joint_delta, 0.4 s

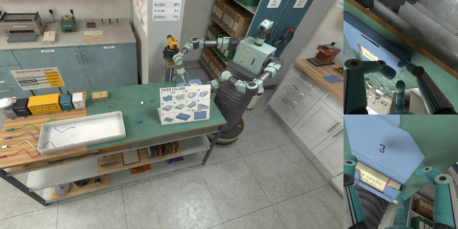R joints 74 56 -85 72 -108 102 -77, 499 -385 53, -17 30 -94, -53 -83 -17, 127, tips 0 -99 137, 39 22 147, -62 36 147. L joints 79 6 -106 112 -154 72 -139, 403 -143 43, 27 -43 -86, -46 73 -51, 10, tips 0 0 146, 17 -9 108, -16 -10 108. Torso joints 384. Base. Camera 1660 519 1162, -51 -43 -74, -72 69 10

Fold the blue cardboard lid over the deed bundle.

R522376452292486527304499t500500499i500500500m500500500 L495498496496500499501506t500510504i500500500m500500500 B500500500
